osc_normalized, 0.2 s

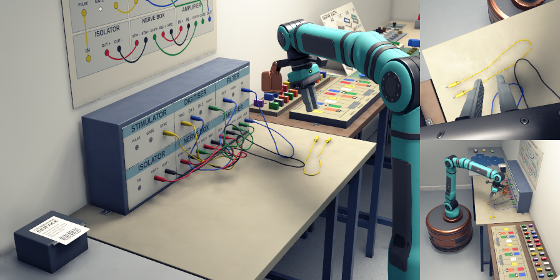R 581 -275 163, -32 -4 -95, -13 99 0, 22. Camera -421 1144 760, 66 -65 -38, -70 -71 -2

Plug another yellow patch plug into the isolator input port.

[0.034, -0.137, -0.119, -0.028, 0.033, 0.629, 0.59]
